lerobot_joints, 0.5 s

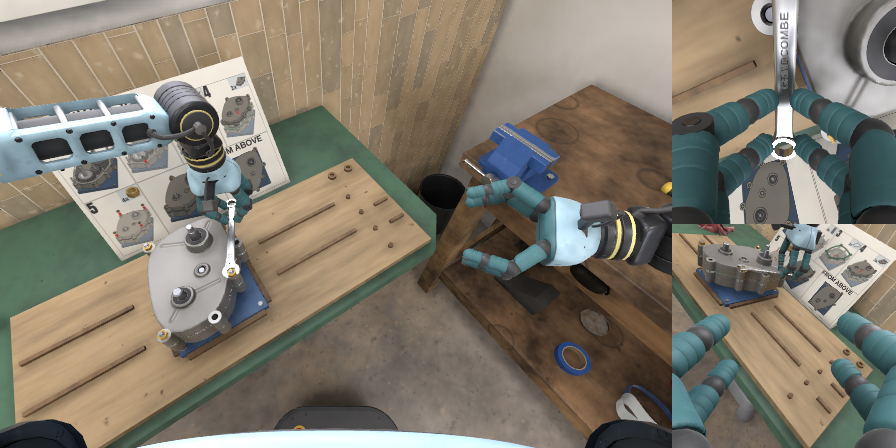R joints 42 103 -66 130 -4 42 140, 365 -190 253, 26 93 -27, 93 -16 34, 70, tips 18 -43 129, 19 43 130, -19 43 129, -19 -43 130. L joints 95 46 -107 97 -88 76 150, 493 206 122, 0 0 -100, -16 99 0, 6, tips 19 11 131, 19 -11 130, -19 -14 131, -19 14 130. Torso joints 786. Base. Head 0 55. Camera 125 0 605, 57 0 -82, 0 -100 0
{"right_j1.pos": 42.1, "right_j2.pos": 103.5, "right_j3.pos": -66.2, "right_j4.pos": 129.8, "right_j5.pos": -4.1, "right_j6.pos": 42.3, "right_j7.pos": 140.1, "right_grip.pos": 62, "right_thumb_x.pos": 18.5, "right_thumb_y.pos": -43.0, "right_thumb_z.pos": 129.3, "right_index_x.pos": 18.6, "right_index_y.pos": 42.9, "right_index_z.pos": 129.6, "right_middle_x.pos": -18.6, "right_middle_y.pos": 43.3, "right_middle_z.pos": 129.5, "right_ring_x.pos": -18.6, "right_ring_y.pos": -42.9, "right_ring_z.pos": 129.6, "left_j1.pos": 95.1, "left_j2.pos": 46.2, "left_j3.pos": -107.1, "left_j4.pos": 97.1, "left_j5.pos": -88.3, "left_j6.pos": 76.2, "left_j7.pos": 149.7, "left_grip.pos": 5, "left_thumb_x.pos": 18.9, "left_thumb_y.pos": 11.1, "left_thumb_z.pos": 130.6, "left_index_x.pos": 18.6, "left_index_y.pos": -11.1, "left_index_z.pos": 130.2, "left_middle_x.pos": -18.6, "left_middle_y.pos": -13.7, "left_middle_z.pos": 130.8, "left_ring_x.pos": -18.6, "left_ring_y.pos": 14.0, "left_ring_z.pos": 130.3, "t1.pos": 786.3, "forward.pos": 0.0, "left.pos": 0.0, "turn_left.pos": 0.0, "pan.pos": 0.0, "tilt.pos": 55.1}

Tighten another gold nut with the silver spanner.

{"right_j1.pos": 42.1, "right_j2.pos": 103.5, "right_j3.pos": -66.2, "right_j4.pos": 129.8, "right_j5.pos": -4.0, "right_j6.pos": 42.3, "right_j7.pos": 140.1, "right_grip.pos": 62, "right_thumb_x.pos": 18.5, "right_thumb_y.pos": -43.2, "right_thumb_z.pos": 129.9, "right_index_x.pos": 18.6, "right_index_y.pos": 42.9, "right_index_z.pos": 129.7, "right_middle_x.pos": -18.6, "right_middle_y.pos": 42.6, "right_middle_z.pos": 129.8, "right_ring_x.pos": -18.6, "right_ring_y.pos": -42.8, "right_ring_z.pos": 129.6, "left_j1.pos": 94.0, "left_j2.pos": 39.1, "left_j3.pos": -105.7, "left_j4.pos": 95.3, "left_j5.pos": -88.0, "left_j6.pos": 76.9, "left_j7.pos": 135.3, "left_grip.pos": 0, "left_thumb_x.pos": 19.0, "left_thumb_y.pos": -14.1, "left_thumb_z.pos": 116.6, "left_index_x.pos": 18.6, "left_index_y.pos": 23.9, "left_index_z.pos": 106.1, "left_middle_x.pos": -18.6, "left_middle_y.pos": 25.3, "left_middle_z.pos": 102.8, "left_ring_x.pos": -18.6, "left_ring_y.pos": -25.9, "left_ring_z.pos": 102.3, "t1.pos": 786.3, "forward.pos": -0.1, "left.pos": 0.0, "turn_left.pos": 0.0, "pan.pos": 0.1, "tilt.pos": 55.1}
